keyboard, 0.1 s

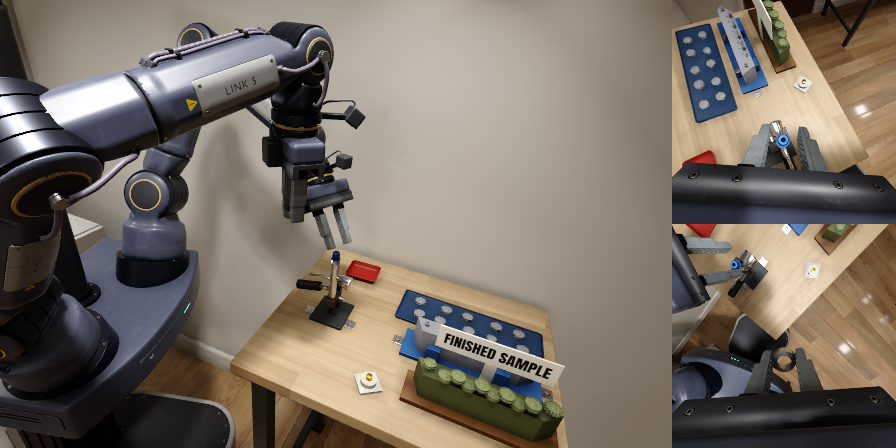R -45 262 518, 0 100 0, 42 0 -91, 27. L 39 394 654, 37 81 -44, -77 0 -64, 33. Base. Camera 606, 4 48 88, 100 -9 0

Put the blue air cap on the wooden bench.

R> x27 L> f3
